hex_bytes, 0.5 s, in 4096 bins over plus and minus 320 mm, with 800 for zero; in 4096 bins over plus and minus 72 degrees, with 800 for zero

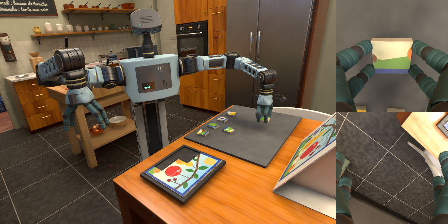R -306 265 626, 0 100 1, 100 0 -7, 112, tips 19 -66 131, 19 66 131, -19 66 131, -19 -66 131. L 473 454 964, 2 100 0, -63 1 -78, 45, tips 19 31 130, 19 -30 131, -19 -30 131, -19 31 131. Base. Camera 526, -3 36 93, 100 9 0

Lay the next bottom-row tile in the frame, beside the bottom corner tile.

7FF7FE8018008008000008008008008008008008008008008008008006A1B237FE8037FA82BBBA800800800800800800800800800800800800800800800
